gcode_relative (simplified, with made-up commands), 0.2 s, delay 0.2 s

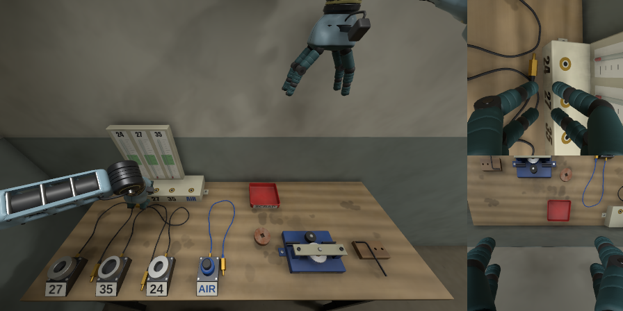R 532 -203 457, 0 0 -100, 0 100 0, 112, tips 19 -66 131, 19 66 131, -19 66 131, -19 -66 131. L 476 329 91, 36 30 -88, 93 -5 36, 15, tips 19 16 131, 19 -16 131, -19 -16 131, -19 15 131. Base. Camera 138 0 582, 75 -1 -66, -1 -100 0

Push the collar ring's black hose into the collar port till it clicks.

T2 G91 G1 X-3.5 Y-5.9 Z-1.7 A5.8 B1.7 C-5.3 S14.7
